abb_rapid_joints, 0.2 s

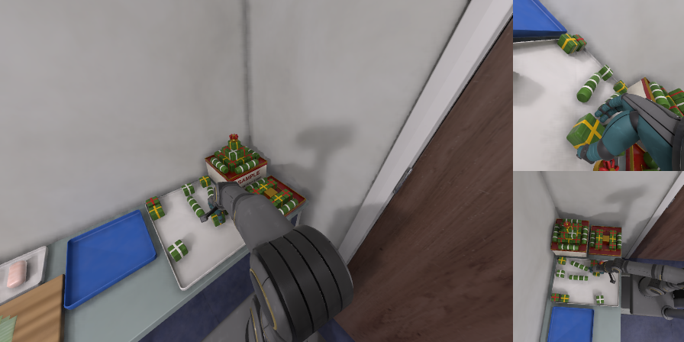R joints 25 -12 12 132 16 24 -19, 427 -51 44, 0 0 -100, 100 -10 0, 52, tips 13 7 105, 18 72 105, 3 72 106. Torso joints 372. Base. Camera 6 103 560, 62 -51 -59, -64 -77 0
MoveAbsJ [24.9,-12.1,12.1,131.7,16.0,24.1,-18.9], vmax, fine, tool0;
g_MoveTo 52.4;
Set_thumb [13.0,6.8,104.7];
Set_index [17.8,71.7,105.4];
Set_middle [3.2,72.0,105.5];
Set_torso [372.4];
Set_base [0.0,0.0,0.0];

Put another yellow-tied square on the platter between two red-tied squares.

MoveAbsJ [24.6,-11.4,12.0,132.5,16.4,22.5,-19.4], vmax, fine, tool0;
g_MoveTo 52.9;
Set_thumb [13.1,6.4,104.7];
Set_index [17.7,71.7,105.3];
Set_middle [3.2,72.2,105.5];
Set_base [0.1,-0.1,0.0];
